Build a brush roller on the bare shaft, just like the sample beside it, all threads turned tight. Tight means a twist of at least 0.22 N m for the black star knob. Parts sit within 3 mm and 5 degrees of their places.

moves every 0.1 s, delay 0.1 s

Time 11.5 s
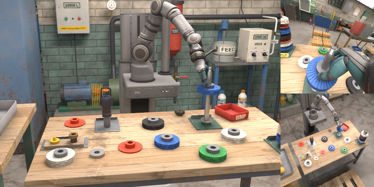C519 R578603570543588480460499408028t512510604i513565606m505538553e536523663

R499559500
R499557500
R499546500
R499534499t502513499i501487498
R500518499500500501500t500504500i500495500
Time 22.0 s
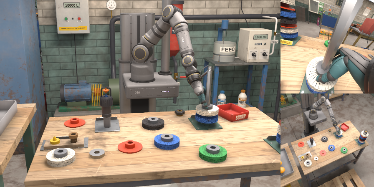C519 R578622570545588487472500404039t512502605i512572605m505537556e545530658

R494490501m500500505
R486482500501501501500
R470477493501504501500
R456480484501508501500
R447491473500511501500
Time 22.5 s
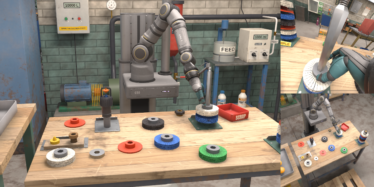C519 R572616569544589486470500405036t512506605i512572605m505536562e538525658

R445502467501513502500
R445510463501513502500
R445513462501514502500
R444514462501514502500
R445513463501514502500
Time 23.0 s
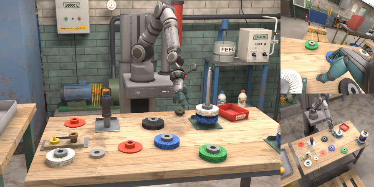C519 R549618554539590479452500412036t512506605i512572605m505536562e534528647

R445513463501514502500
R445513463501514502500
R445513462501514502500
R445513462501514502500
R445513462501514502500
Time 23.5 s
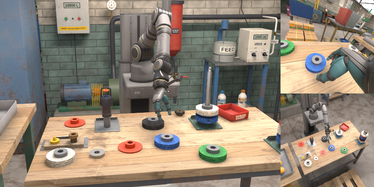C519 R525624538531591474435500424036t512506605i512572605m505536562e528535632

R445513463501514502500
R445512463501514501500
R447512465501513501500
R456510470501511501500
R466508477500509501500
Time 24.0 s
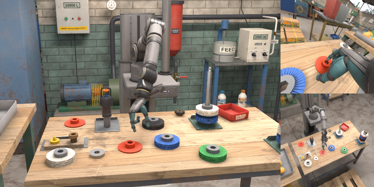C519 R501630521523593471421501439036t512506605i512572605m505536562e519548618

R480504487
hold
hold
hold
hold
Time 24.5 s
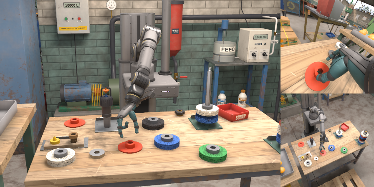C519 R494631517521593469417500444036t512506605i512572605m505536562e517551616

hold
hold
R501500499
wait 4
R500505500
R500511500
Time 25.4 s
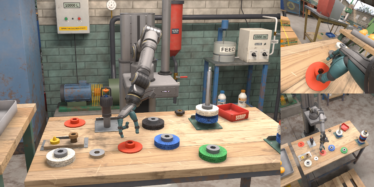C519 R494632517521593469417500444036t512506605i512572605m505536562e517552616

R500519500
R500521500t500501500i500498500
R500521499t500503500i500496500
R500518499t500504500i500496500
R499512500t500504500i500495500
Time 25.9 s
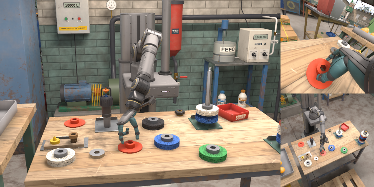C519 R495640516521593469417500444033t512507605i512570605m505536562e518557614

Rt500504500i500495500
Rt500504500i500495500
Rt500504500i500495500
Rt500504500i500494500
Rt500504500i500494500
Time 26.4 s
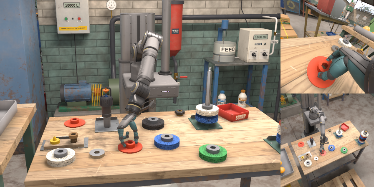C519 R494642516521593469417500444024t513513605i512563606m505536562e518558613

Ri501496499
R500499500t501510499i502490498m500500498
R500496500t501516497i502485496m500500497
R501487500t501517496i502485496
R503475502500499500500t501518496i502483496m500500497
R511461507500496500500
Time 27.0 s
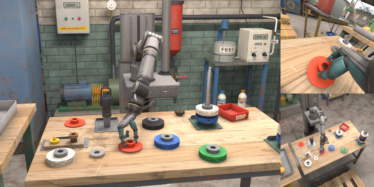C519 R495639516521593469417500444022t513514604i513561605m505536559e518556614

R520451514501492500500m500500497
R532448520501488500500t502517497
R539451525500486500500e498454532
R543454527500484500500m500500498e497457535
R544455528500484500500
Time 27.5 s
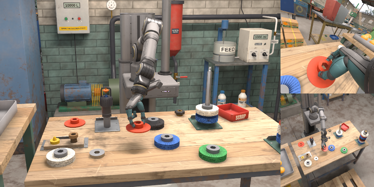C519 R506620524525593472426500433022t513514604i513561605m505536556e518537626

R544454528501483500500
R544455528501483500500m500501498
R543454527501483500500
R543455527501484500500
R544454527500484499500
